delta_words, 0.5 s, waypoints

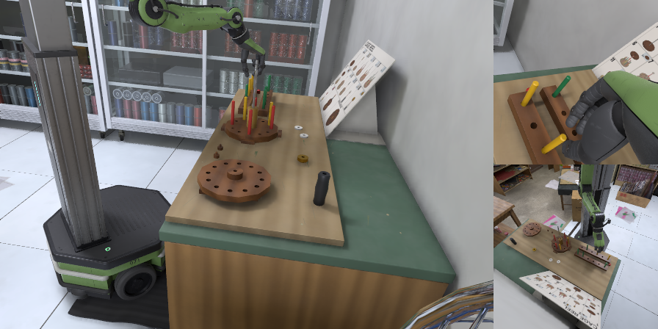R 38 304 1293, 0 100 0, 89 0 47, 16, tips 15 31 124, 24 63 125, 6 63 126, -10 41 66. Base. Camera 1169, 3 48 88, 100 -7 0

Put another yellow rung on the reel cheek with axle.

R left 5 down 21 away 4 ccw 1 open 1t500500500m500501500r500500500 B500500500
